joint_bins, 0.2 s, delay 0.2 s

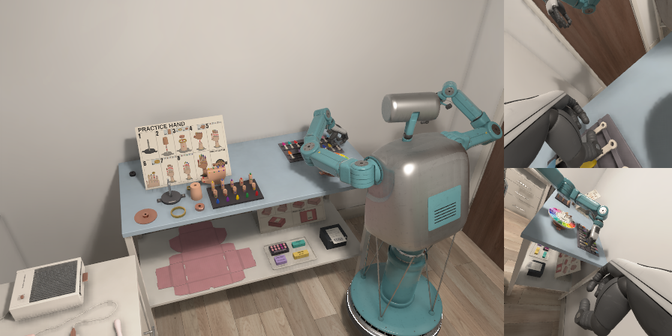R joints 14 79 42 125 112 -91 -10, 401 -351 166, 0 0 -100, 67 74 0, 8, tips 17 31 106, 18 63 108, 6 43 74. L joints 95 12 -66 66 96 -78 -47, 598 -12 30, 0 0 -100, 11 99 0, 7, tips 18 -31 106, 18 -63 108, 6 -44 74. Torso joints 132. Base. Camera -874 1219 1221, 73 -36 -58, -45 -89 -2

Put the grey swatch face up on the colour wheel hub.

128 128 128 128 128 128 128 21 128 128 128 128 128 128 128 128 128 125 127 127 127 126 131 128 20 128 128 128 128 128 128 128 128 128 128 128 128 128
